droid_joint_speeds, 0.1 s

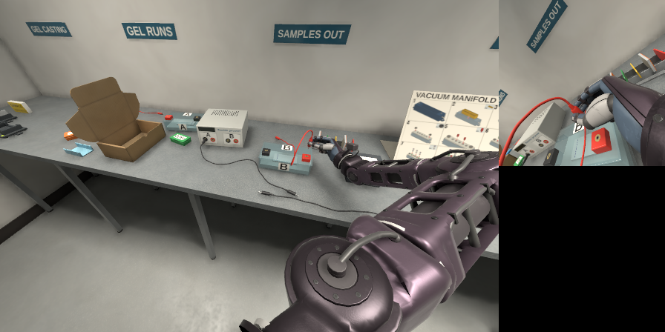R joints 74 118 -117 88 88 38 98, 288 -657 137, 98 17 -6, 17 -99 0, 8, tips 12 26 104, 19 47 104, 5 47 105, -9 36 47, -18 35 43. Torso joints 622. Base. Head -50 40. Camera 103 -69 503, 49 -58 -65, -77 -64 0

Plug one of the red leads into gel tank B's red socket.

[0.08, -0.02, -0.19, 0.07, 0.11, 0.12, -0.17, 1.00, 0.000, 0.000, 0.000, 0.001, 0.011, 0.015, 0.000, 0.000, 0.000, 0.000, 0.000, 0.000, 0.000, 0.000, 0.000, 0.000, 0.000, 0.000, 0.00, 0.00, 0.00]
